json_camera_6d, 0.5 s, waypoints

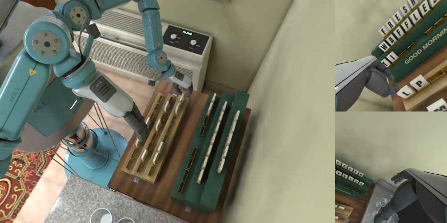R -99 14 568, 2 45 89, 80 53 -28, 96, tips 15 -12 123, 21 106 124, 4 106 125. L 75 -82 1161, 14 48 87, -94 -21 26, 9, tips 15 -29 124, 16 -64 125, 6 -43 74. Base. Camera 1148, -2 -45 -89
{"right": {"position": [-0.099, 0.014, 0.568], "rotation": [0.602, -0.718, 0.350, 0.798, 0.531, -0.283], "gripper": 0.096, "thumb": [0.015, -0.012, 0.123], "index": [0.021, 0.106, 0.124], "middle": [0.004, 0.106, 0.125]}, "left": {"position": [0.075, -0.082, 1.161], "rotation": [-0.310, 0.853, -0.421, -0.941, -0.211, 0.265], "gripper": 0.009, "thumb": [0.015, -0.029, 0.124], "index": [0.016, -0.064, 0.125], "middle": [0.006, -0.043, 0.074]}, "base": [0.000, 0.000, 0.000]}

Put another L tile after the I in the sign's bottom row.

{"right": {"position": [-0.099, 0.014, 0.568], "rotation": [0.602, -0.717, 0.350, 0.798, 0.531, -0.284], "gripper": 0.096, "thumb": [0.015, -0.012, 0.123], "index": [0.021, 0.106, 0.124], "middle": [0.004, 0.106, 0.125]}, "left": {"position": [0.068, -0.066, 1.204], "rotation": [-0.310, 0.852, -0.421, -0.941, -0.212, 0.263], "gripper": 0.009, "thumb": [0.015, -0.030, 0.124], "index": [0.015, -0.064, 0.125], "middle": [0.006, -0.044, 0.074]}, "base": [0.000, 0.000, 0.000]}
